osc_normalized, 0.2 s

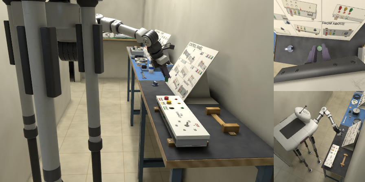R 543 -374 112, 31 -38 -87, -78 -62 0, 17. Base. Camera -611 -528 405, 91 25 -32, 27 -96 3

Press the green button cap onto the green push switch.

[-0.276, -0.063, 0.007, 0.000, -0.003, -0.155, 1.00, 0.000, 0.000, 0.000]
